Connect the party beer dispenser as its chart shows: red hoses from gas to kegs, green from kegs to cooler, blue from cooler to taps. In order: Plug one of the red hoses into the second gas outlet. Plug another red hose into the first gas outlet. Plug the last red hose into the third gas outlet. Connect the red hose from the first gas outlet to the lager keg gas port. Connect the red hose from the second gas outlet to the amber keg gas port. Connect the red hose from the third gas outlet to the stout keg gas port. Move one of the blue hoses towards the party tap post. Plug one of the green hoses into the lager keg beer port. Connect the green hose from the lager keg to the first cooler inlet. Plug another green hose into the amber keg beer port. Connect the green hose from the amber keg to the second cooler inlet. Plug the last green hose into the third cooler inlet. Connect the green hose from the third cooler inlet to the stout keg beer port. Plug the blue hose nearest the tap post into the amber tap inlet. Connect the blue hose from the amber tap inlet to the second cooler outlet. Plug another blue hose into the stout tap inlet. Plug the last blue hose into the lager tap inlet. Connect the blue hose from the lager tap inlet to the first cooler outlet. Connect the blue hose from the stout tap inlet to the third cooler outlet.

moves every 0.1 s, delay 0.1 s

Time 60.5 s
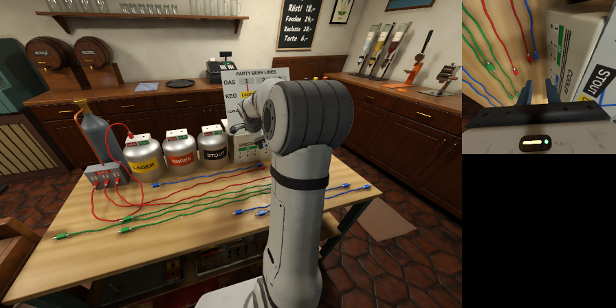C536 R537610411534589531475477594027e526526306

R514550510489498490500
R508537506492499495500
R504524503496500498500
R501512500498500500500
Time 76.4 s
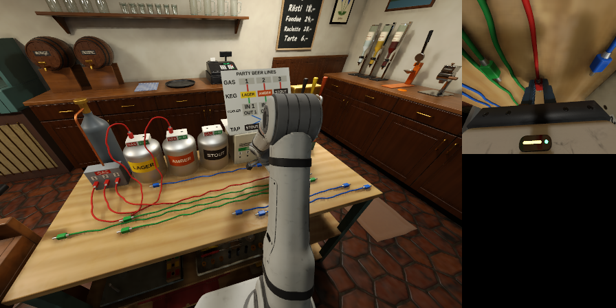C536 R560648401548587514472500596015e530535324

R500492500
R500481500
R496469501501501501500
R479461503502505507500
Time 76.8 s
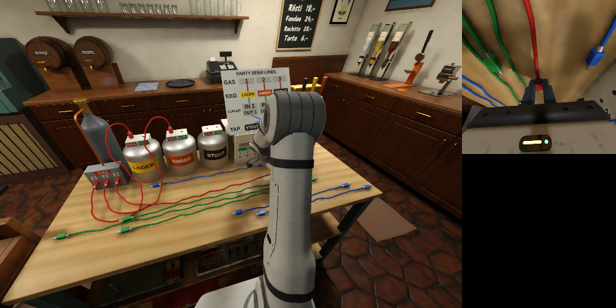C536 R559641401547587514473499596015e530532320

R462458505505509515500
R454461504507512521500
R454465501508514524500
R454467499508515526500
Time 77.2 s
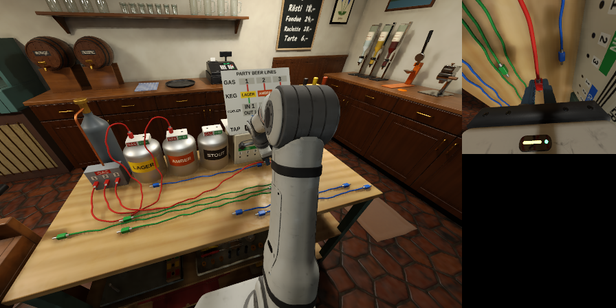C536 R542624403525595517491485598015e528527310

R454467498508515526500
R454466500508515526500
R454467504509516526500
R454467509509516526500
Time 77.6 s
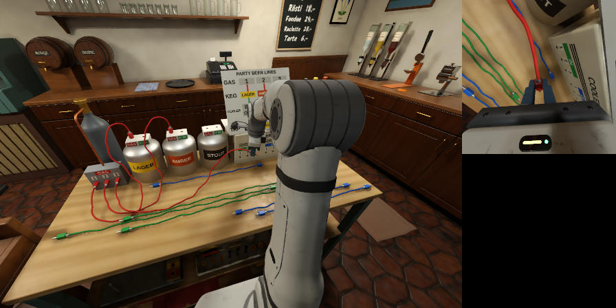C536 R522610403494596527521475594015e528523299

R455467512509515527500
R455468516509515527500
R456468520509515526500
R456468523508515526500
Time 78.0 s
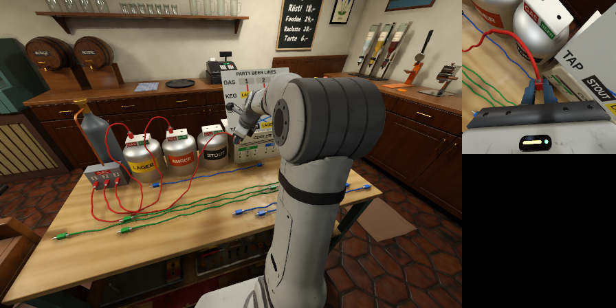C536 R503597410468584543550477583015e528522295

R457469524509516526500
R458469526509516526500
R459470527509515526500
R459474529508513522500
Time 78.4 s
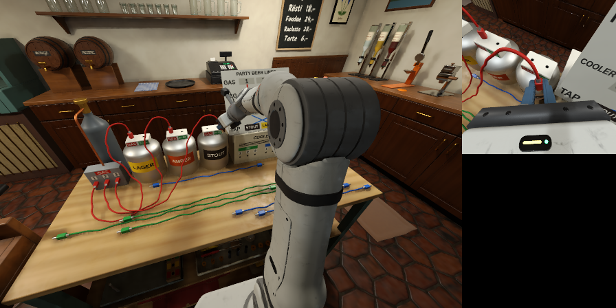C536 R485583420452563561573491567015e526522296

R460481528506511517500
R470496522503507511500
R483508515
R493511508
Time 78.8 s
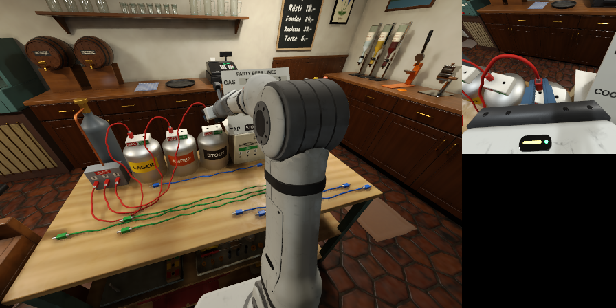C536 R473580430449551570581500559015e522524302

R497507504501500500500
hold
R500501500
hold
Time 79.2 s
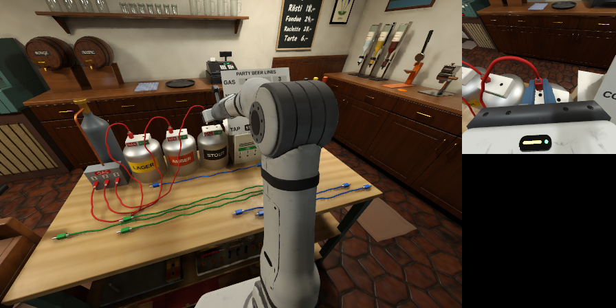C536 R472582431449550570581499559015e521525303

hold
hold
hold
hold
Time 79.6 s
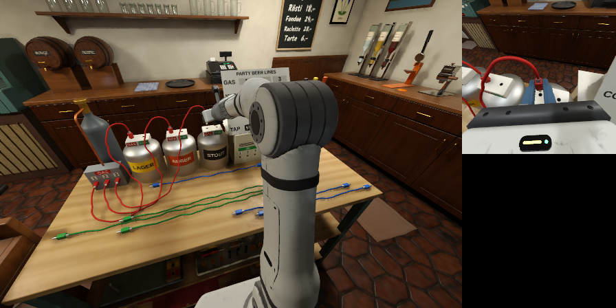C536 R472582431449550570581500559015e521525303

hold
R500501500
R500503500
R500505499
R501505499
R501505499
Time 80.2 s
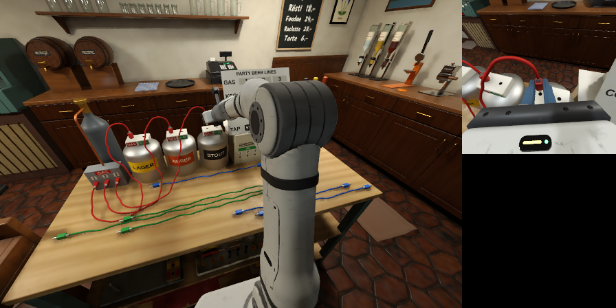C536 R472584431449550570581500559015e521525304

R501505500499500501500
R500505500
R500505500
R500505500
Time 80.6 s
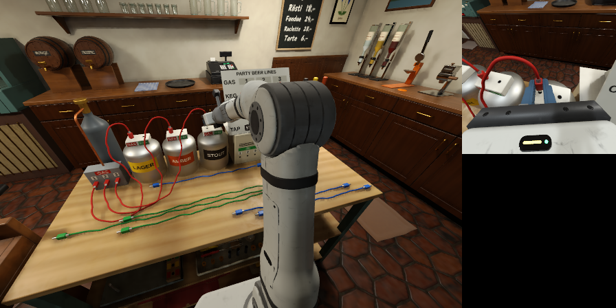C536 R472586431449550570581501559015e521525304

R500505500
R500505500
R500505499
R500506499
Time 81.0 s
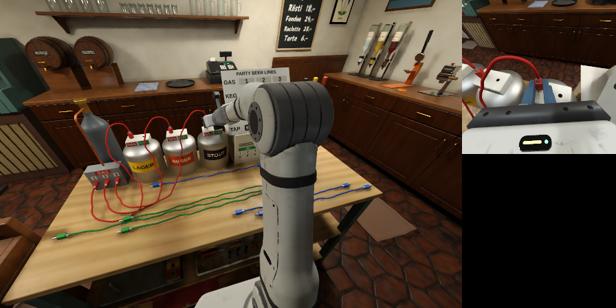C536 R472588431449550570581501559015e521526305

R501507500
R501507500
R501508500
R501507499
